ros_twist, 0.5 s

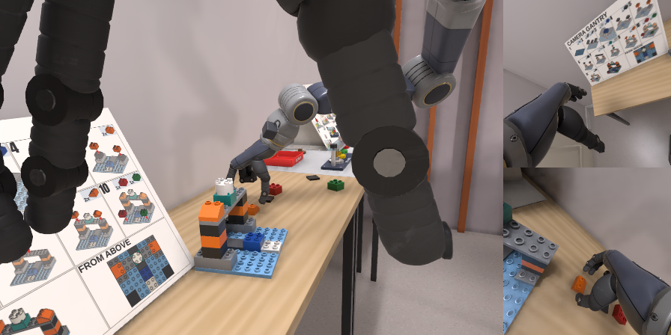R 478 -291 38, 0 0 -100, 99 -17 0, 48, tips 15 15 124, 23 78 125, 6 78 125, -10 41 66, -21 40 59. L 349 310 259, 0 0 -100, -100 0 0, 96, tips 15 12 123, 21 -106 124, 4 -106 125, -13 -107 122, -28 -104 102. Base. Camera 313 394 296, 21 -94 -26, -98 -21 -5

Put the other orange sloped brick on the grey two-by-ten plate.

right_twist: {linear: {x: -0.001, y: 0.001, z: -0.032}, angular: {x: 0.00, y: 0.00, z: 0.00}}
right_gripper: {position: 0.034}
right_thumb: {thumb_x: 0.000, thumb_y: 0.009, thumb_z: 0.000}
right_index: {index_x: 0.000, index_y: -0.016, index_z: 0.000}
right_middle: {middle_x: 0.000, middle_y: -0.012, middle_z: 0.000}
right_ring: {ring_x: 0.000, ring_y: 0.000, ring_z: 0.000}
right_little: {little_x: 0.000, little_y: 0.000, little_z: 0.000}
left_twist: {linear: {x: 0.000, y: 0.000, z: 0.000}, angular: {x: 0.00, y: 0.00, z: 0.00}}
left_gripper: {position: 0.096}
left_thumb: {thumb_x: 0.000, thumb_y: 0.000, thumb_z: 0.000}
left_index: {index_x: 0.000, index_y: 0.000, index_z: 0.000}
left_middle: {middle_x: 0.000, middle_y: 0.000, middle_z: 0.000}
left_ring: {ring_x: 0.000, ring_y: 0.000, ring_z: 0.000}
left_little: {little_x: 0.000, little_y: 0.000, little_z: 0.000}
cmd_vel: {linear: {x: 0.000, y: 0.000}, angular: {z: 0.000}}
